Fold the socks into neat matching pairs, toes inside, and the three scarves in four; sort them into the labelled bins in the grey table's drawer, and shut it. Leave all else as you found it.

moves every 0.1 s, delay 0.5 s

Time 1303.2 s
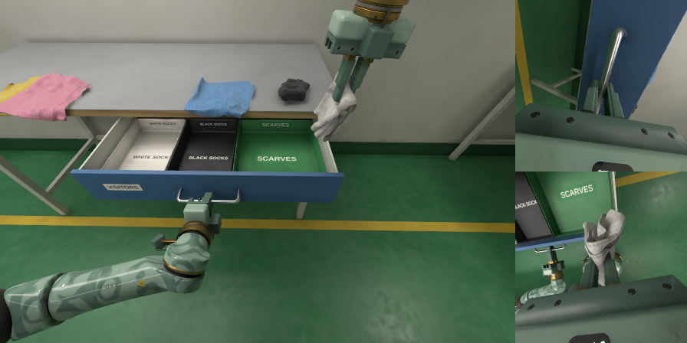C547 R537552340495600499600505503011e587505285 L464618329500537593501407537011e395593256 E500548

L502499489
L502499489
L502499489
L502499490
L502499490
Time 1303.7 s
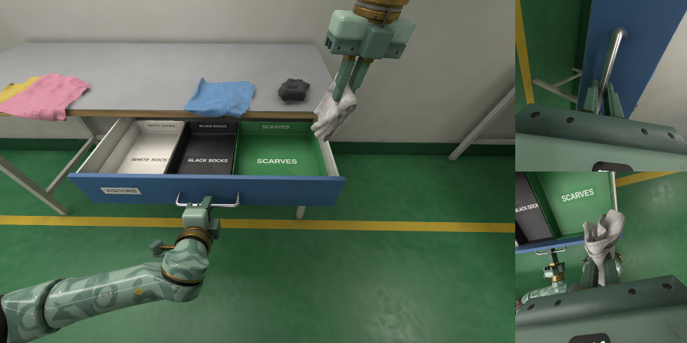C547 R537552340495600499600505503011e587505285 L464618326500537593501407537011e394594254 E500548

L502499489
L502499489
L502499489
L502499489
L502499489
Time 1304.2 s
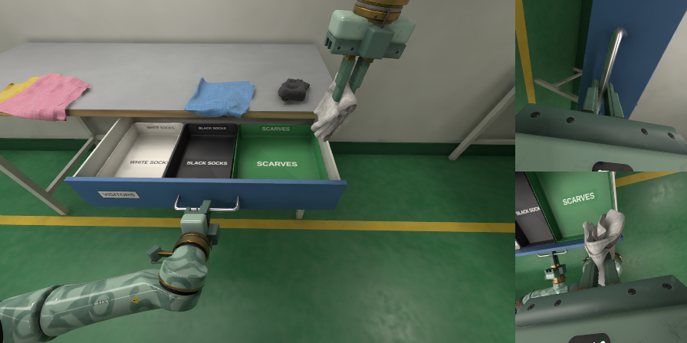C547 R537552340495600499600505503011e587505285 L464618323500537593501407537011e394595253 E500548

L502499490
L502499490
L502499489
L502499489
L502499489
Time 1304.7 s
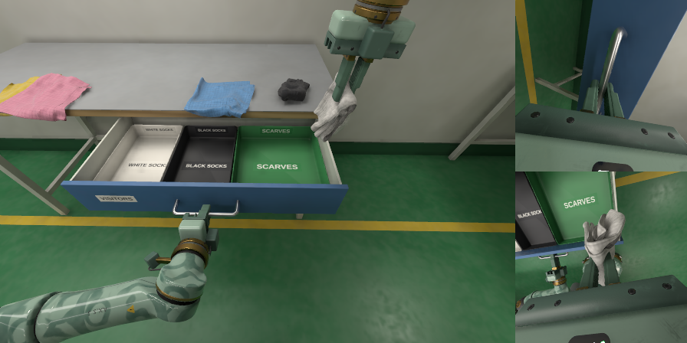C547 R537552340495600499600505503011e587505285 L464618319500537593501407537011e394596251 E500548

L502499490
L502499490
L502499489
L502499489
L502499489
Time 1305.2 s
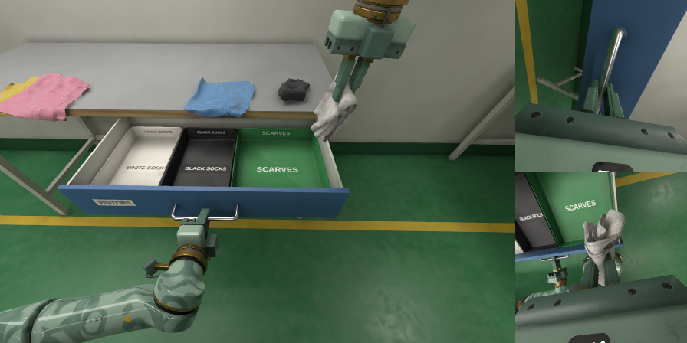C547 R537552340495600499600505503011e587505285 L464618316500537593501407537011e393596249 E500548

L502499490
L502499490
L502499490
L503499489
L503499487
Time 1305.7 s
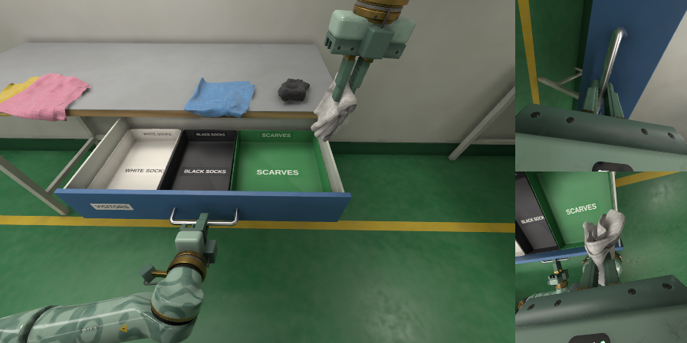C547 R537552340495600499600505503011e587505285 L464618313500537593501407537011e393597247 E500548

L500499499500500500500
hold
hold
hold
hold
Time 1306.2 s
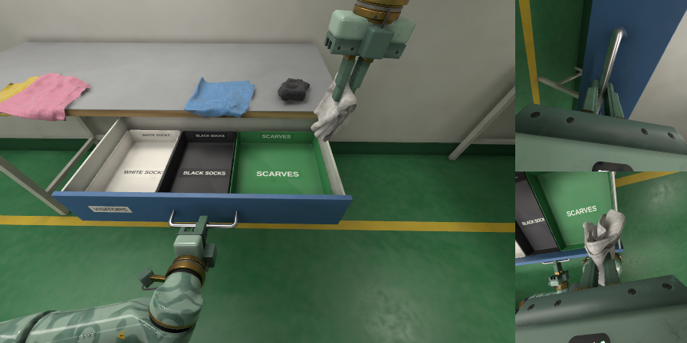C547 R537552340495600499600505503011e587505285 L463618312500536593501407536012e393597245 E500548

hold
L500499498500500500524
hold
hold
L500499500
hold
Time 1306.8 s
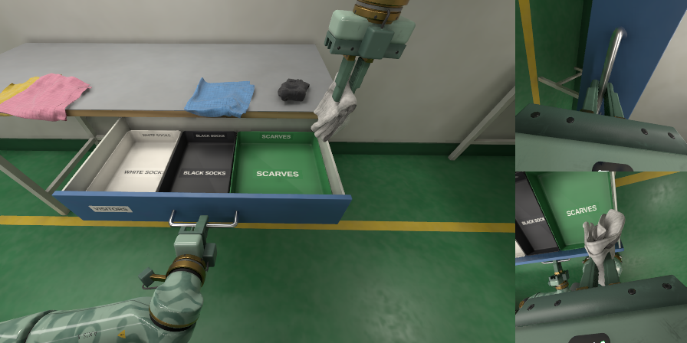C547 R537552340495600499600505503011e587505286 L463618312500537593501407537011e393597246 E500548

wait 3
L500496490
L500494481
L500492480500500499500
L500491484499500499500
L500492491495500500500
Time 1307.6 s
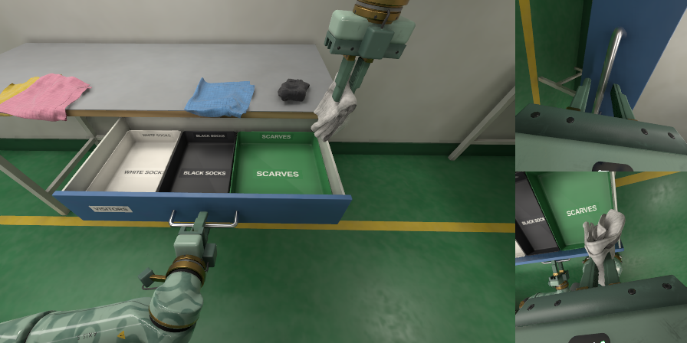C547 R537552340495600499600505503011e587505286 L463618312500537593501407537035e393598246 E500548

L500492497491500500500e503501503
L501492500489500500500e506502506
L501492502488500500500
L502491503487500500500
L502490503487500500500
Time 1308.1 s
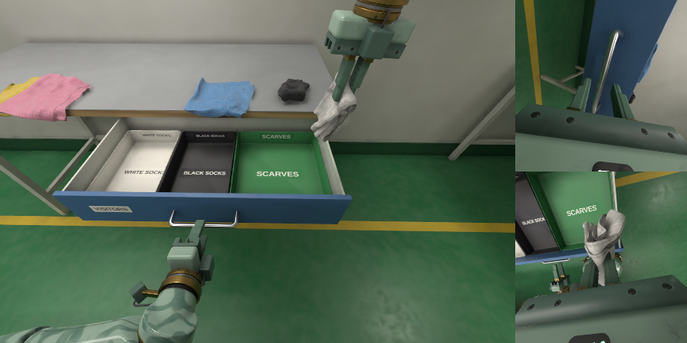C547 R537552340495600499600505503011e587505286 L463614304500539592500408539035e392599241 E500548

L501489504487500500500
L501487505486499500500
L501484505486499500500
L501484505487500500500e545514507
L500490503492501500500e519501514
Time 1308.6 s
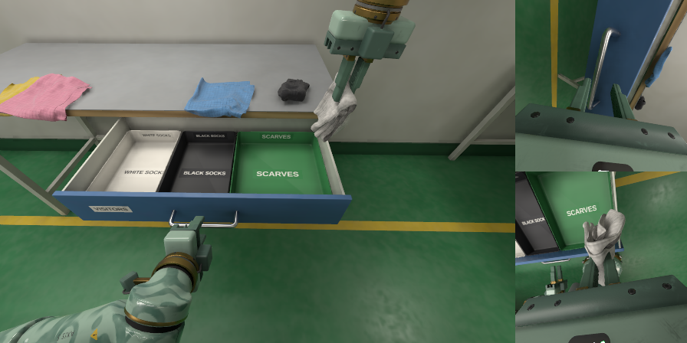C547 R537552340495600499600505503011e587505286 L464610305500558581500419558035e399602244 E500548

Le488488521
L500499500e474479525
Le472474527
L501500499e473471527
L500500499499500500500e476469526
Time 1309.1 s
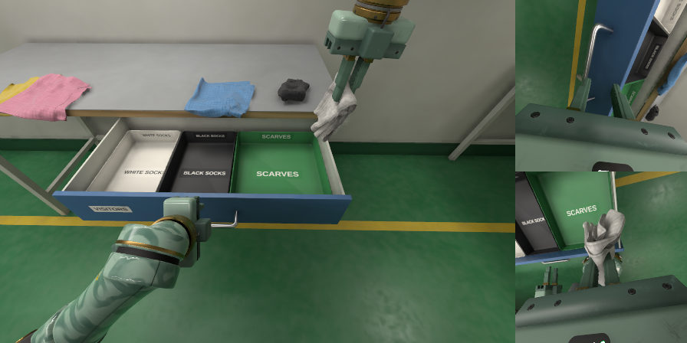C547 R537552340495600500600505503011e587505286 L465602308501577564500436577035e416608248 E500548

Le479467525
Le481466524
L501500499e484465523
Le487464522
Le490464521
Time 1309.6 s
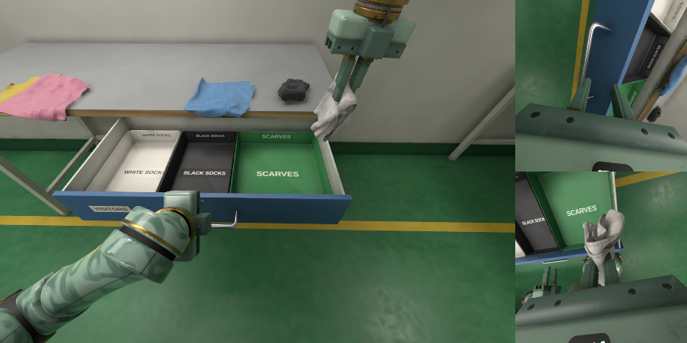C547 R537552340495600499600505503011e587505285 L465602308500577564500436577035e402594263 E500548

L500497500498501500504e492463520
L498486505493501500500e493458519
L495474511488500500500e494459516
L493467514485500500500
L492464515484500500505
